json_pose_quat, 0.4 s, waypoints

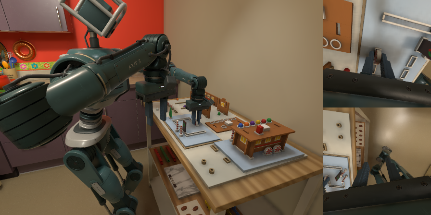R 310 -301 223, 0 0 -100, -76 -65 0, 40. L 500 25 47, 1 0 -100, -94 -35 0, 17. Base. Camera 336 -751 446, -2 92 -38, 100 2 0
{"right": {"position": [0.310, -0.301, 0.223], "rotation": [0.001, 0.907, -0.421, 0.001], "gripper": 0.040}, "left": {"position": [0.500, 0.025, 0.047], "rotation": [0.000, -0.820, 0.572, -0.003], "gripper": 0.017}, "base": [0.000, 0.000, 0.000]}

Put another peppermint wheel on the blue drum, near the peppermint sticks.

{"left": {"position": [0.499, 0.026, 0.066]}}
